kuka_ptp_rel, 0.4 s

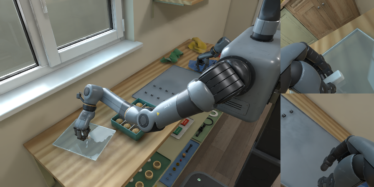R joints 59 118 -115 124 -13 -10 107, 398 -431 133, -1 0 -100, 100 1 -1, 4, tips 17 32 124, 25 61 125, 6 44 75, -13 40 67. L joints 35 19 -15 53 -7 -101 115, 605 398 51, 0 0 -100, 29 -96 0, 10, tips 17 -33 123, 25 -59 125, 6 -59 124, -13 -40 61. Torso joints 713. Base. Camera -57 740 801, 52 -62 -59, -77 -64 -1

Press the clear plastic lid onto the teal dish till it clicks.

R: PTP_REL {A1 -0.22, A2 -0.08, A3 0.28, A4 0.08, A5 0.42, A6 -0.13, A7 -0.33}
R: GRIP(3.8)
L: PTP_REL {A1 -0.71, A2 0.15, A3 -2.29, A4 8.97, A5 -1.24, A6 -1.81, A7 -8.74}
L: GRIP(0.0)
L: SET_ring({ring_x 0.0, ring_y 0.0, ring_z -1.9})
